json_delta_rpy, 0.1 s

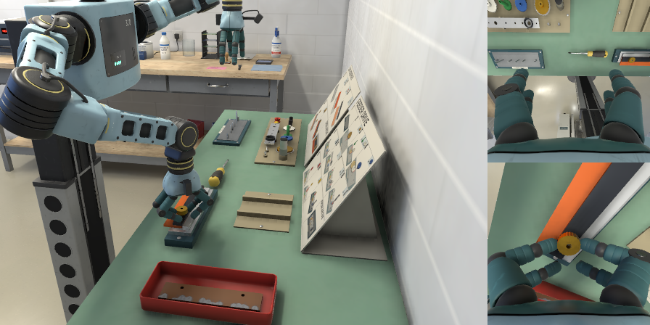R 351 -249 45, 0 0 -100, 81 59 0, 24, tips 19 -20 110, 19 20 110, -19 18 109, -19 -18 109. L 381 199 355, 0 0 -100, 0 -100 0, 112, tips 19 66 131, 19 -66 131, -19 -66 131, -19 66 131. Base. Camera 638 -1050 577, -16 90 -41, 98 18 0

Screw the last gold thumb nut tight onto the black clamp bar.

{"right": {"position": {"x": -2.8, "y": -1.8, "z": 0.2}, "rotation": {"roll": 0.3, "pitch": 0.1, "yaw": -12.4}, "grip": 0.08, "thumb": {"thumb_x": 0.0, "thumb_y": 2.1, "thumb_z": -1.0}, "index": {"index_x": 0.0, "index_y": -2.8, "index_z": -1.8}, "middle": {"middle_x": 0.0, "middle_y": -2.0, "middle_z": -2.0}, "ring": {"ring_x": 0.0, "ring_y": 1.8, "ring_z": -2.0}}}
